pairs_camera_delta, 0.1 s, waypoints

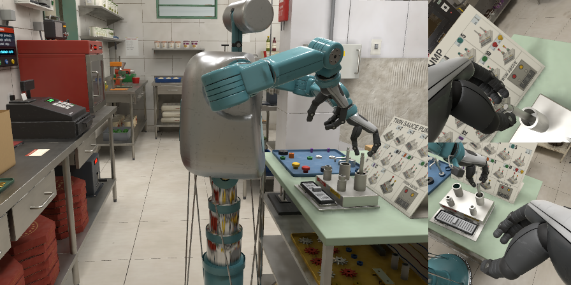R 302 -63 1109, -36 71 61, 93 29 21, 40, tips 15 19 125, 21 74 125, 4 74 125. L 519 33 1344, 0 97 23, -98 -5 20, 26, tips 15 -26 124, 24 -67 125, 7 -67 125. Base. Camera 529, 0 -97 -23

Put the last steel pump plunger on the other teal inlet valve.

R: position x=+0 y=+0 z=+0 rotation rx=+0.0 ry=-0.2 rz=-0.1 grip=-1 thumb thumb_x=+0 thumb_y=+0 thumb_z=-1 index index_x=+0 index_y=-1 index_z=+0 middle middle_x=+0 middle_y=+0 middle_z=+0 | L: position x=+10 y=-38 z=+40 rotation rx=+0.1 ry=+0.0 rz=+0.1 grip=+1 thumb thumb_x=+0 thumb_y=+0 thumb_z=+0 index index_x=+0 index_y=+1 index_z=+0 middle middle_x=+0 middle_y=+0 middle_z=+0 | base forward=+0 left=+0 turn_left=+0.0
